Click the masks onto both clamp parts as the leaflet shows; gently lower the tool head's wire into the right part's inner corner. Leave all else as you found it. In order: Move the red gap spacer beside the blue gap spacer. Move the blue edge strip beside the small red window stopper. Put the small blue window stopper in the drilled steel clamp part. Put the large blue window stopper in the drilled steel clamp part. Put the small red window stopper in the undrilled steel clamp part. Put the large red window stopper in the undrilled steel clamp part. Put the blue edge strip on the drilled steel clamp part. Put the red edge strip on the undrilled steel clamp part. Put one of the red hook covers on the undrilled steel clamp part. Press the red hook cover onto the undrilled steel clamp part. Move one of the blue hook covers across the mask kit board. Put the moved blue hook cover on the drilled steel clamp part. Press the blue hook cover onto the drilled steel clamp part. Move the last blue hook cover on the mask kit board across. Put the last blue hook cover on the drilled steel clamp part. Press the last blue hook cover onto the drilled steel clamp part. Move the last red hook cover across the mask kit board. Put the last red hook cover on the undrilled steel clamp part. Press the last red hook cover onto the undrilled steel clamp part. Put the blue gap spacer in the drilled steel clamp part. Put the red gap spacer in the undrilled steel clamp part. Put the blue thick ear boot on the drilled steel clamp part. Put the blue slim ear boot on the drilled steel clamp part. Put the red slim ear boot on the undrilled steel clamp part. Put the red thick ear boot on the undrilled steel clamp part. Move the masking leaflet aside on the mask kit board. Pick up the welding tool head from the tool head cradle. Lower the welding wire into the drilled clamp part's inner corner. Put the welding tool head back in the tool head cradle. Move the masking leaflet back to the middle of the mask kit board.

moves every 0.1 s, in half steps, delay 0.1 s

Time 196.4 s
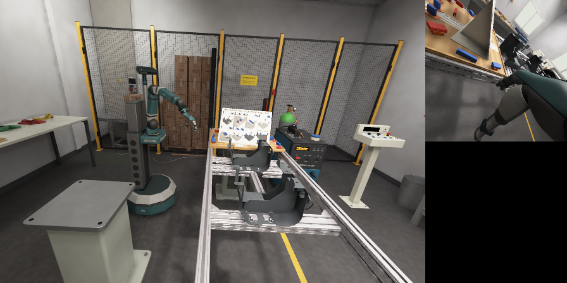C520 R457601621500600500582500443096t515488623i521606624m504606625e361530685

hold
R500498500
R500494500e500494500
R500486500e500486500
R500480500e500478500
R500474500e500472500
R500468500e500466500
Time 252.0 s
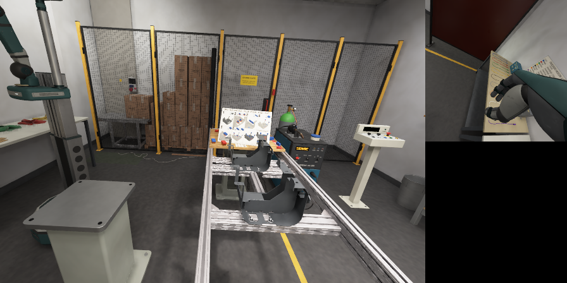C520 R122519473503600505458506409026t515526624i521567626m504568625e160418566

B572504555
B571504553
R502500500 B569504553
B566504551
B564503548
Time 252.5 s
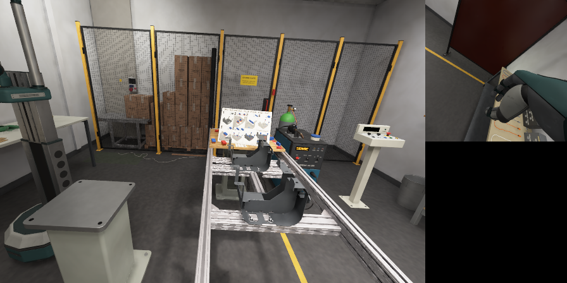C520 R139520424501600506482506402026t515526624i521567626m504568625e154418520

B562503546
B559502545
B556502542
B552502539
B549501537
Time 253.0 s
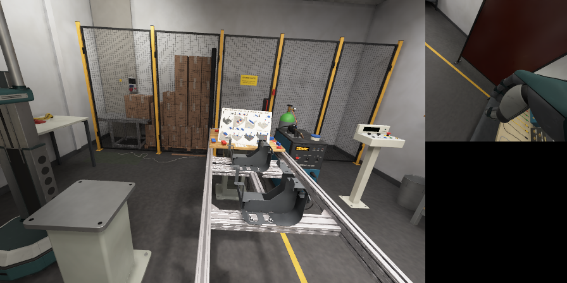C520 R160520390500600506500506400026t515526624i521567626m504568625e156418488

B545501534
B542501532
B537501529
B533500525
B529500522
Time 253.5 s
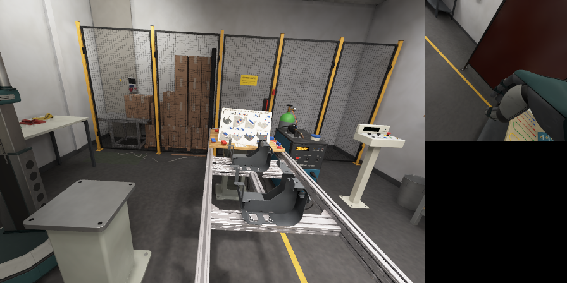C520 R178520369499600506513506401026t515526624i521567626m504568625e161418466

R498498503 B525500519
B520500516
R499500502 B515500512
B510500510
B505500507
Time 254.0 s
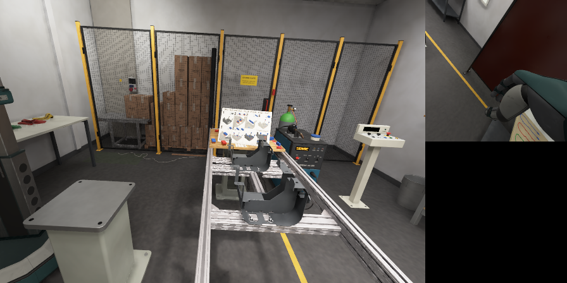C520 R187520359499600506519506402026t515526624i521567626m504568625e164418457

hold
hold
hold
hold
hold
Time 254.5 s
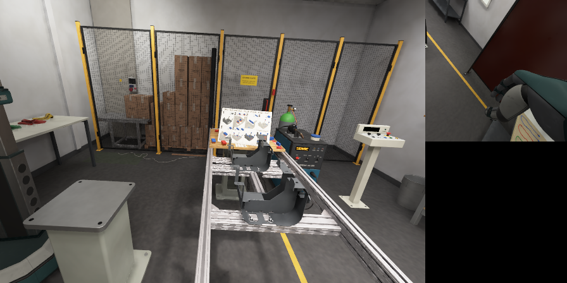C520 R188519359499600505519505402026t515526624i521567626m504568625e165418456

hold
hold
E502500
E511499
E526496
E544493
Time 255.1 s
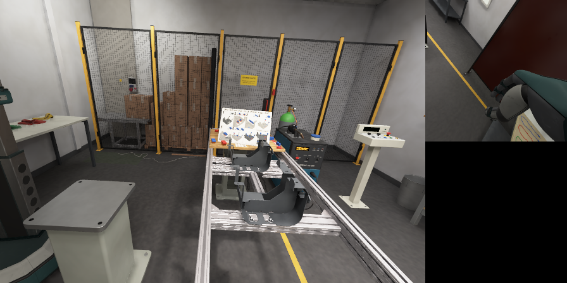C520 R188519359499600505520505402026t515526624i521567626m504568625e165418456

E562490
E581488
E598485
E615483
E631480
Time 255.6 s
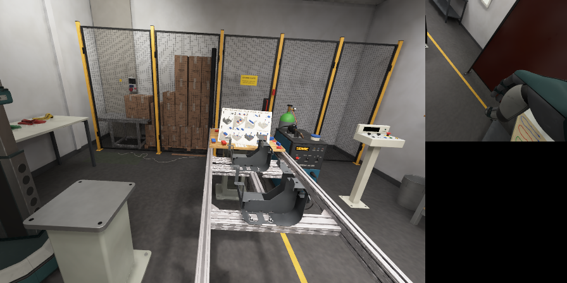C520 R188519359499600505520505402026t515526624i521567626m504568625e165418456

E645478
E658476
E668475
E677473
E685472
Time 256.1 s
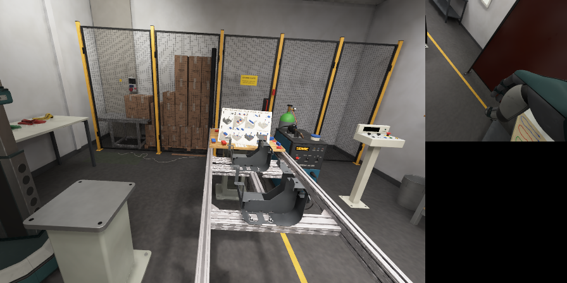C520 R188519359499600505520505402026t515526624i521567626m504568625e165418456

E690471
E693471
E694471
E693471
E690471
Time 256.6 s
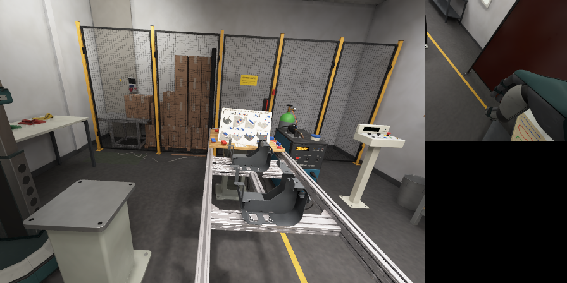C520 R188519359499600505520505402026t515526624i521567626m504568625e165418456

E685472
E678473
E668475
E657476
E645478
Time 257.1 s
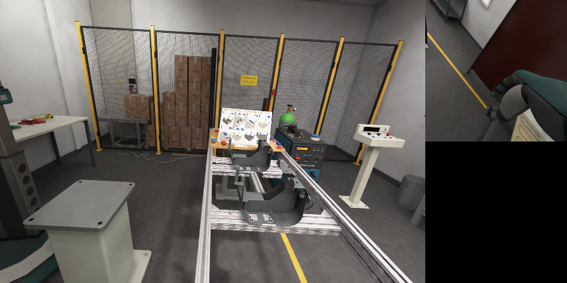C520 R188519359499600505520505402026t515526624i521567626m504568625e165418456

E631480
E616483
E599485
E581488
E562490
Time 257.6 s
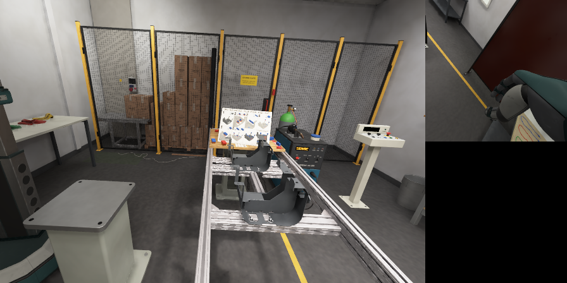C520 R188519359499600505520505402026t515526624i521567626m504568625e165418456

E543494
hold
hold
hold
hold
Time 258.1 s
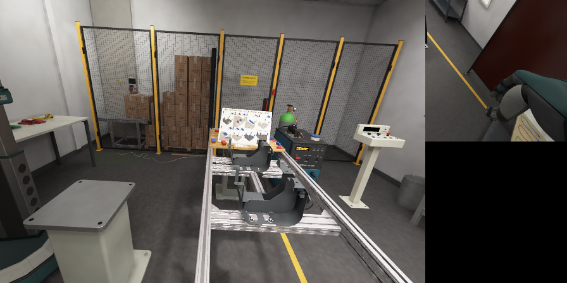C520 R188519359499600505520505402026t515526624i521567626m504568625e165418456

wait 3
E498501
E483507
E456519
E422535
E391549
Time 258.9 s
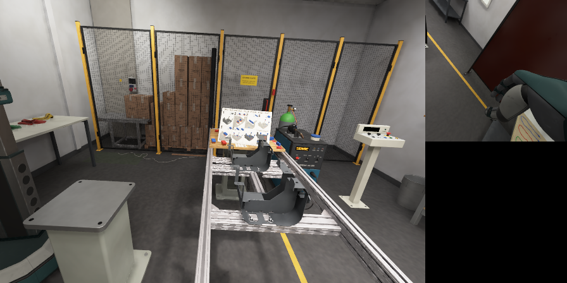C520 R188519359499600505520505402026t515526624i521567626m504568625e165418456

E367560
E354566
E353566
E363562
E384552
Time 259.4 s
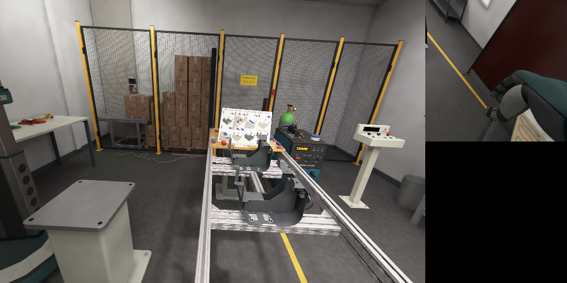C520 R188519359499600505520505402026t515526624i521567626m504568625e165418456

E415538
E450522
hold
hold
hold
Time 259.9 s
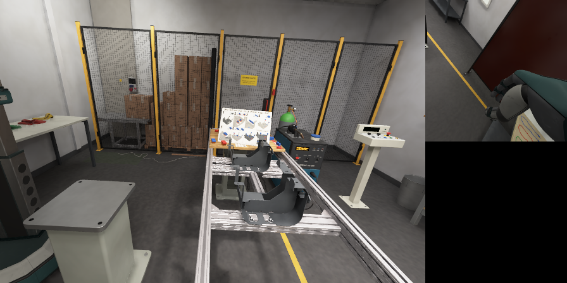C520 R188519359499600505520505402026t515526624i521567626m504568625e165418456

hold
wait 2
B501500499
B507500494
B518500485
B531499474
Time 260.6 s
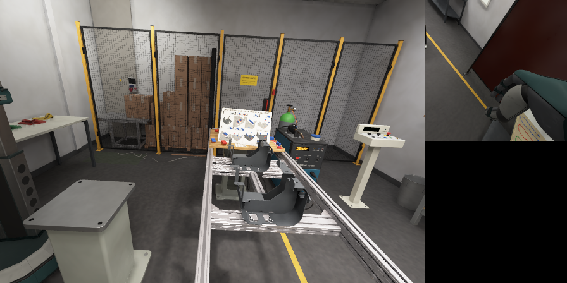C520 R187519356499600505518505402026t515526624i521567626m504568625e165418453

R499504491 B542499465
B551498459
B558497452
B563497448
B566497449
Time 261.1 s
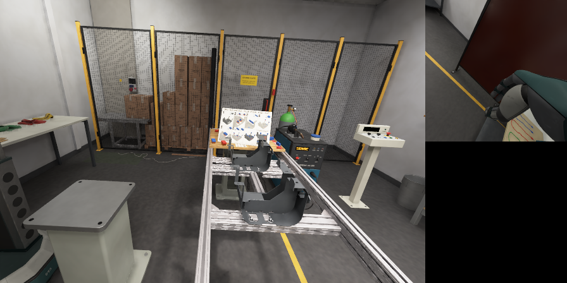C520 R171519329500600505504505400026t515526624i521567626m504568625e164418432

B566497448
B562497449
B557497454
R498498504 B549498461
B540499469
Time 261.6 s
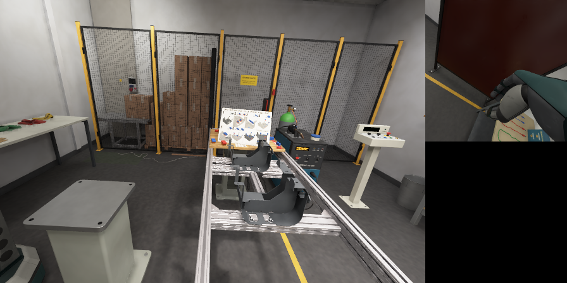C520 R145520295501600506485506401026t515526624i521567626m504568625e157418398

B529499477
B517499486
R502498506 B507499496
B503500504
R502498504 B506500510
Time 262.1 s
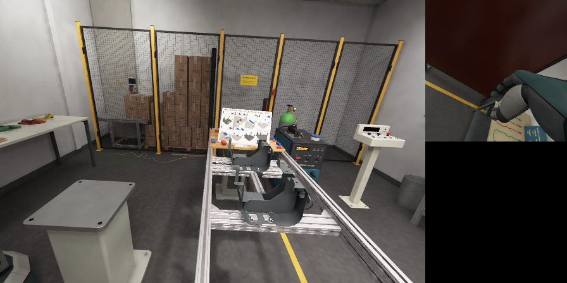C520 R137519286501600505480505402026t515526624i521567626m504568625e153418385

B511500516
B516500521
B520500527
R502500500 B523500532
B527501538
